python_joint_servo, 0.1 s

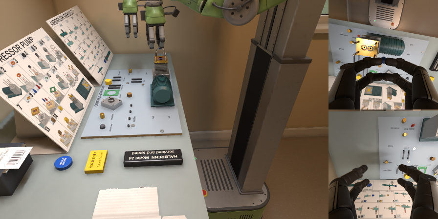R joints 8 -17 75 52 125 141 26, 489 -255 1011, 0 0 -100, -2 100 0, 69, tips 19 -43 146, 18 42 145, -18 42 145, -18 -43 145. L joints -30 -34 80 67 118 150 66, 380 24 1020, -1 1 -100, -14 99 1, 3, tips 18 10 131, 18 -9 131, -18 -6 129, -18 6 129. Torso joints 830. Base. Camera 390 846 1278, -4 -83 -55, -100 5 0
right.servo_j([0.139, -0.299, 1.302, 0.908, 2.188, 2.460, 0.459])
right.gripper.move(0.069)
right.move_thumb(0.019, -0.043, 0.146)
right.move_index(0.018, 0.042, 0.145)
right.move_middle(-0.018, 0.042, 0.145)
right.move_ring(-0.018, -0.043, 0.145)
left.servo_j([-0.528, -0.590, 1.391, 1.174, 2.055, 2.621, 1.154])
left.gripper.move(0.003)
left.move_thumb(0.018, 0.010, 0.131)
left.move_index(0.018, -0.009, 0.131)
left.move_middle(-0.018, -0.006, 0.129)
left.move_ring(-0.018, 0.006, 0.129)
torso.move(0.830)
base.move(0.000, 0.000, 0.000)

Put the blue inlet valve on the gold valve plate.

right.servo_j([0.139, -0.301, 1.303, 0.909, 2.187, 2.461, 0.458])
right.move_ring(-0.018, -0.042, 0.145)
left.servo_j([-0.617, -0.506, 1.352, 1.128, 2.072, 2.607, 1.152])
left.gripper.move(0.000)
left.move_thumb(0.018, 0.006, 0.129)
left.move_index(0.018, -0.002, 0.127)
left.move_middle(-0.018, -0.002, 0.127)
left.move_ring(-0.018, 0.002, 0.127)
